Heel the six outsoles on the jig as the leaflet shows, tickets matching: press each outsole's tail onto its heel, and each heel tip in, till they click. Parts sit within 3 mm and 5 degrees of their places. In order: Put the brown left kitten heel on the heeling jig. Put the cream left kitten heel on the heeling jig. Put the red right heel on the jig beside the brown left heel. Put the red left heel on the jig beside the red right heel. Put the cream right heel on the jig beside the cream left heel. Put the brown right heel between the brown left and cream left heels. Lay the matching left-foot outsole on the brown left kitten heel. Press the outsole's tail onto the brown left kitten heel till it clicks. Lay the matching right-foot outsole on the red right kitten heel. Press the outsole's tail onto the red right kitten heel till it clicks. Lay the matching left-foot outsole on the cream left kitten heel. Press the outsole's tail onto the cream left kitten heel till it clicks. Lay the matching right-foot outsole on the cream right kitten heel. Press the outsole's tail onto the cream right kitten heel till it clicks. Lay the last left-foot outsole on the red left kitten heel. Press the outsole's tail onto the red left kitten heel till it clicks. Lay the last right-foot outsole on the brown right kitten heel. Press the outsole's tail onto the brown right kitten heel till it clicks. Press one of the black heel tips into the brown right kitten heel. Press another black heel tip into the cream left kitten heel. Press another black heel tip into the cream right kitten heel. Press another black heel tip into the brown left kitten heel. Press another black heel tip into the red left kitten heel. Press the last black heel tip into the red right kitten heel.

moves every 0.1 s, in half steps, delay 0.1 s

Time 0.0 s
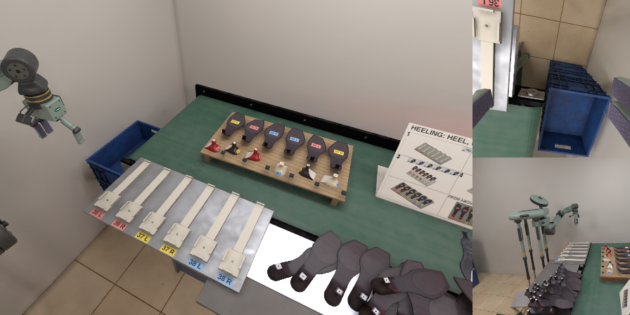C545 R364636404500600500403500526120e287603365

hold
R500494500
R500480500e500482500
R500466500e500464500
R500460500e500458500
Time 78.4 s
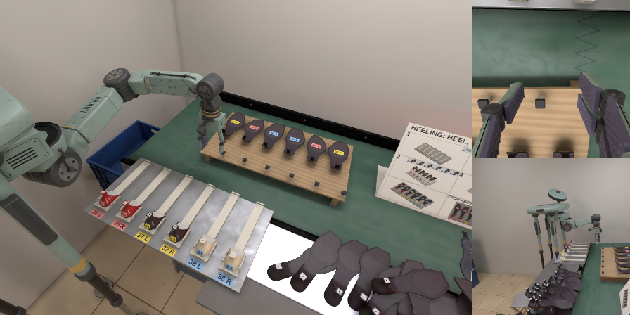C545 R483660429500600499409500541062e399616456

R530500599e511502497
R532500601e516500494
R532502601
R531502603
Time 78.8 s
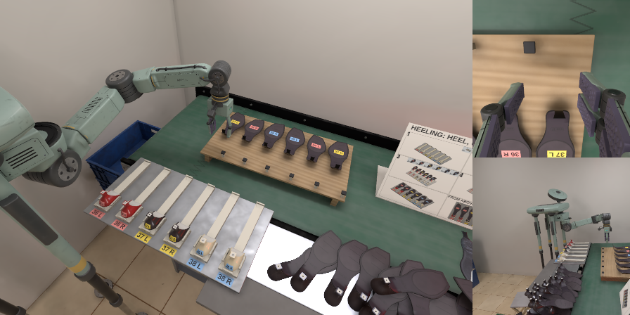C545 R489660451500600499408500540062e401617456

R528502592
R522504574502498499500
R517506546
R510504523
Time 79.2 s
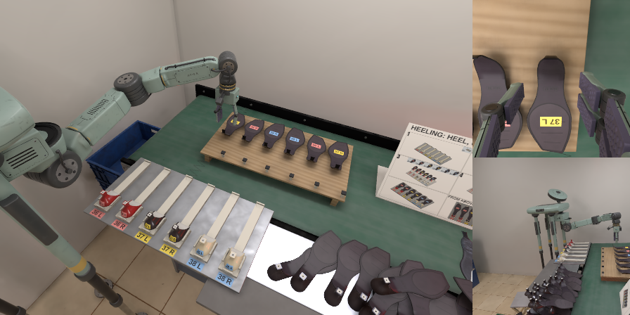C545 R495660472500600498408500539062e409619453

hold
hold
hold
hold
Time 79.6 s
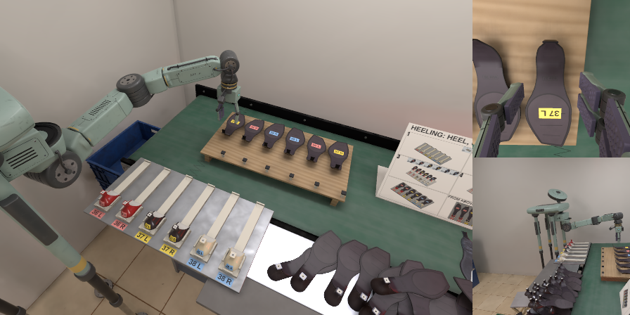C545 R496661475500600499408500539062e411619452

hold
R502500499
hold
hold
hold
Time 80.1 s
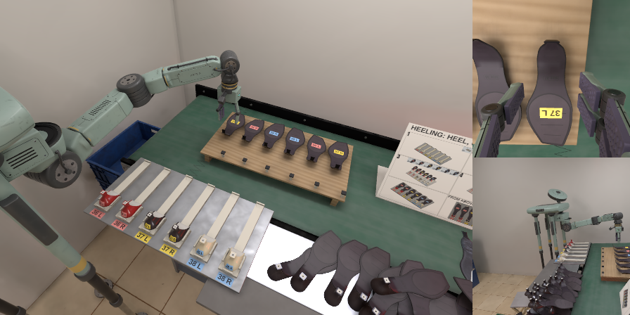C545 R496661474500600500408500539062e411619452

R502518501e498502501
R501538502e499510504
R501550502
R499552502500502500500
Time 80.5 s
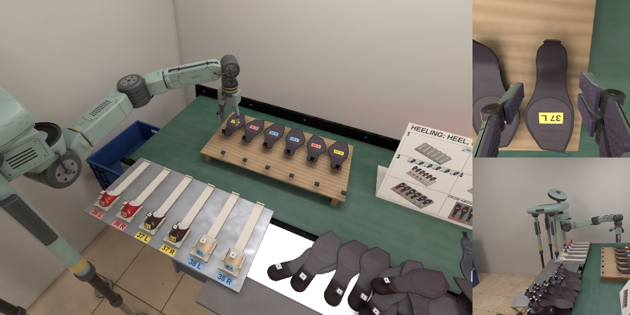C545 R496666475500600500408500539062e410620452

R500546500
R500538500
R500528500
R499516502500500500468
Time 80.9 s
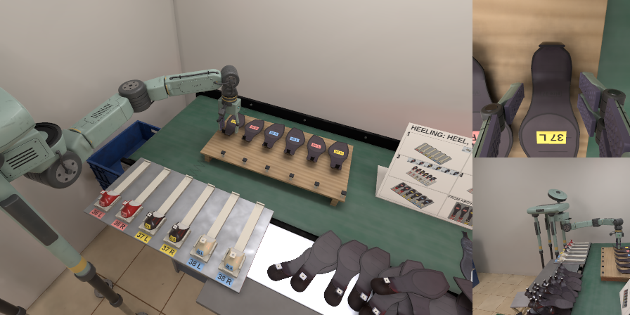C545 R496675475500600500408500540062e409626453

R499508502
R500504500
hold
hold
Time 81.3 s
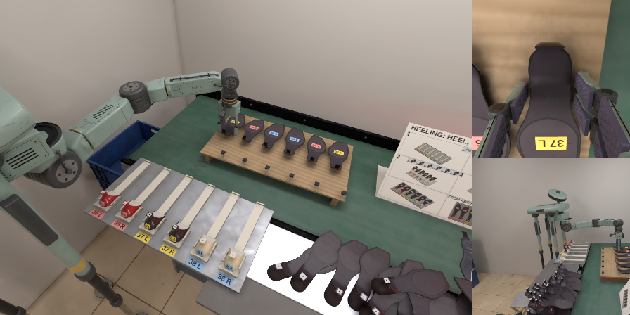C545 R496678475500600500408500540053e409627454

hold
hold
hold
hold
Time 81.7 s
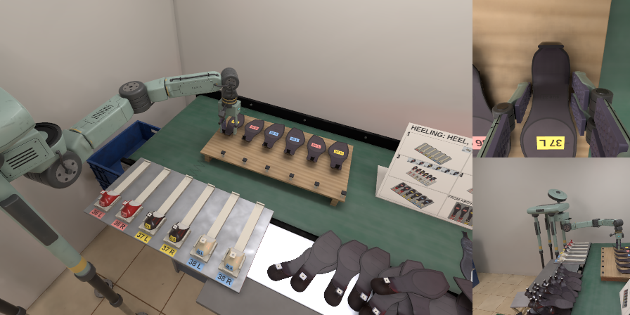C545 R496678475500600500408500540045e409627454

hold
R500472500
R499444496e503464495
R490434481
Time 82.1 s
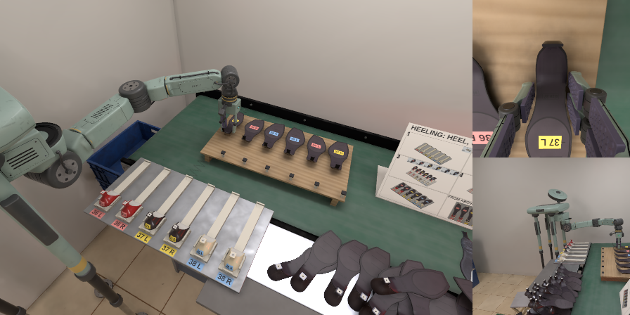C545 R496676475500600500408500540038e409626453

R480440460
R467460436500500500492
R457476412
R452490405e450494516
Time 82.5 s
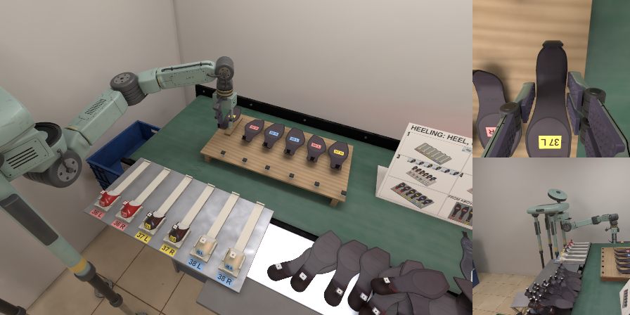C545 R491663464500600501408500540036e404619455

R451494403e453492513
R451498403498502501504e465496509
R451500403e471498507
R451500403e474498506
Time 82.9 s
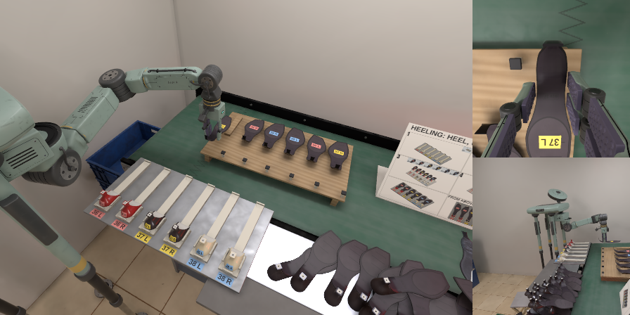C545 R480661442501600501409500541036e393618458

R451500403e483500504
R451500401e489496501
R453500403e494494500
R453500403e501490498
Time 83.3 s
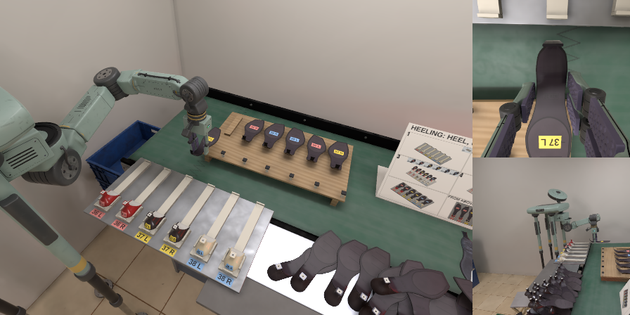C545 R469661421500600501409500541037e389617459

R451502403498502501500e507488496
R451504401e514490495
R453508403e520490493
R453516401e527490492
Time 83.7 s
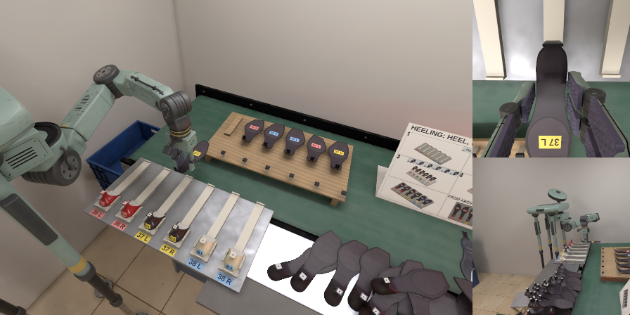C545 R458662400500600501409500541037e390614458

R453524403e536492489
R455536410e543496486
R461546418498502499500e547500485
R470548434
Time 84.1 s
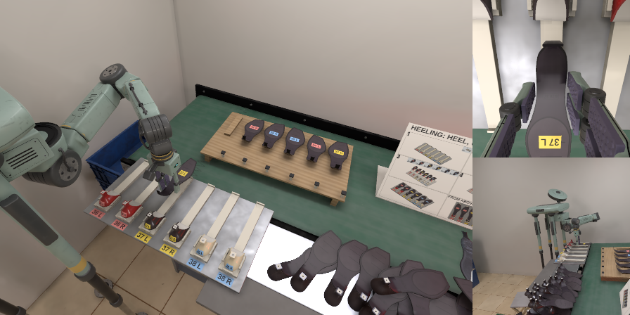C545 R448669380500600501409500542037e397612456

R480540458
R490524477
hold
R500500500499500502490
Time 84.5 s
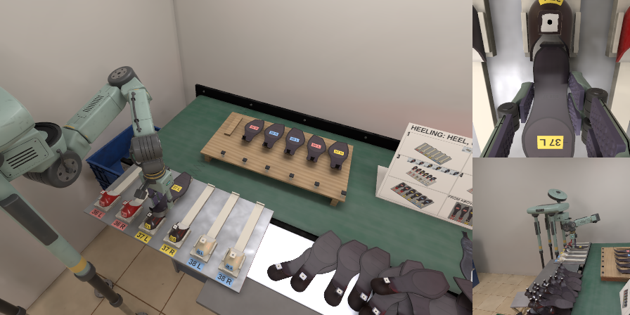C545 R444676372500600500409500542039e405613453

hold
R500500500500500500500
hold
hold
